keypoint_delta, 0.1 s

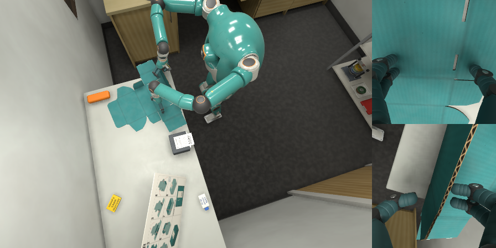R -191 1111 717, -19 98 -12, -66 -21 -72, 46, tips 0 -32 130, 12 31 131, -12 31 131. L -201 1127 487, -6 100 -2, 45 1 -89, 113, tips 0 66 145, 12 -64 147, -12 -64 147. Base. Camera 1145, -1 96 29, 100 1 0

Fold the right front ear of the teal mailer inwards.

R483514517503500507505500493t500500500i500499500m500500500 L501516499503499495500502503t500500501i500497500m500500500 B500500500
